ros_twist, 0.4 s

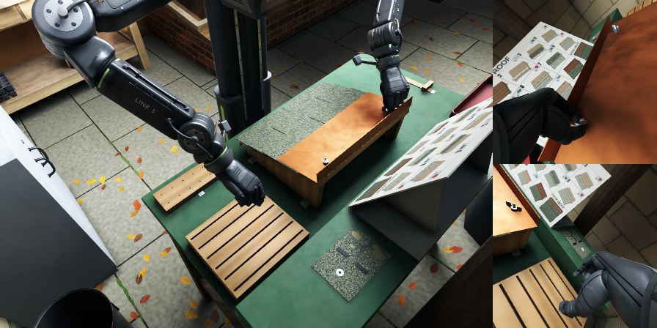R 370 -382 1001, -1 1 -100, 96 29 0, 29, tips 12 10 104, 13 68 105, 5 36 62, -8 34 56, -18 33 50. L 398 141 962, 19 0 -98, -81 57 -16, 3, tips 13 -28 104, 13 -50 105, 5 -36 57, -8 -34 51, -18 -34 46. Base. Camera 724 -628 1625, -53 38 -76, 65 76 -8

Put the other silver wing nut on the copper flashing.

right_twist: {linear: {x: 0.000, y: 0.000, z: 0.000}, angular: {x: 0.00, y: 0.00, z: 0.00}}
right_gripper: {position: 0.029}
right_thumb: {thumb_x: 0.000, thumb_y: 0.000, thumb_z: 0.000}
right_index: {index_x: 0.000, index_y: 0.000, index_z: 0.000}
right_middle: {middle_x: 0.000, middle_y: 0.000, middle_z: 0.000}
right_ring: {ring_x: 0.000, ring_y: 0.000, ring_z: 0.000}
right_little: {little_x: 0.000, little_y: 0.000, little_z: 0.000}
left_twist: {linear: {x: 0.000, y: 0.000, z: 0.000}, angular: {x: 0.00, y: 0.00, z: 0.00}}
left_gripper: {position: 0.009}
left_thumb: {thumb_x: -0.003, thumb_y: 0.037, thumb_z: 0.008}
left_index: {index_x: -0.006, index_y: -0.038, index_z: 0.008}
left_middle: {middle_x: 0.000, middle_y: 0.000, middle_z: 0.005}
left_ring: {ring_x: 0.000, ring_y: 0.000, ring_z: 0.005}
left_little: {little_x: -0.001, little_y: 0.001, little_z: 0.003}
cmd_vel: {linear: {x: 0.000, y: 0.000}, angular: {z: 0.000}}
